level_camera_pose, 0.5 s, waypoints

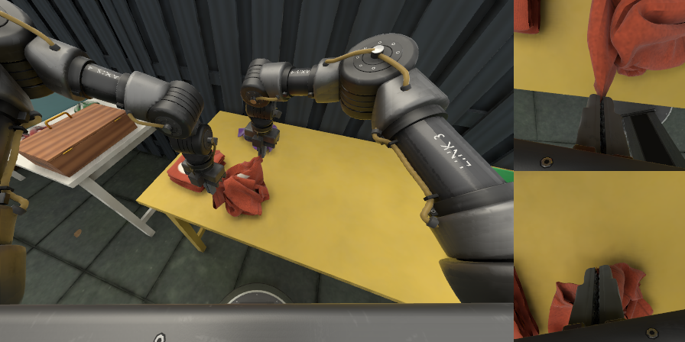R 19 459 476, 2 100 8, 90 2 -43, 3. L -147 458 310, 0 100 0, 90 0 -43, 2. Base. Camera 1418, 0 76 65, 100 0 0
R505615369502600508590502457003 L463615327500600500590500457002 B500500500

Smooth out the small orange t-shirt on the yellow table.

R518598365502600508583503444001 L464598329500600501583500444000
